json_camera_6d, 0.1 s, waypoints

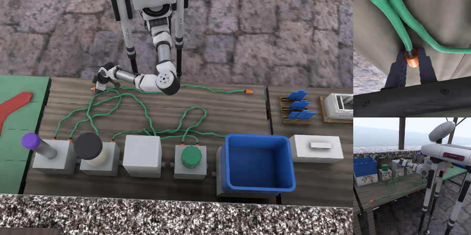R -462 -167 1506, -51 34 79, -1 91 -40, 18. Base. Camera 2139, 2 -40 -92
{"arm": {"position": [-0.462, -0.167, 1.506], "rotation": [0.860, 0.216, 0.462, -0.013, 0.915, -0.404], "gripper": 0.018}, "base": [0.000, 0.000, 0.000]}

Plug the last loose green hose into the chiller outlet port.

{"arm": {"position": [-0.462, -0.174, 1.484], "rotation": [0.857, 0.216, 0.468, -0.010, 0.914, -0.405], "gripper": 0.000}, "base": [0.000, 0.000, 0.000]}
